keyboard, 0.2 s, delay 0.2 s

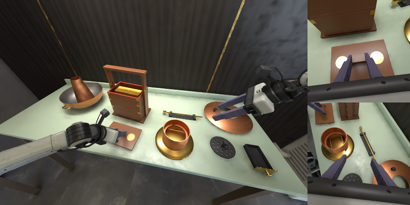R 293 328 325, -44 82 36, 63 0 78, 80. L -184 492 330, 19 80 57, 95 0 -32, 40. Base. Head -6 40. Camera 526, 0 64 76, 100 0 0

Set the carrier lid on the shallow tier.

L> r23 w1 x39
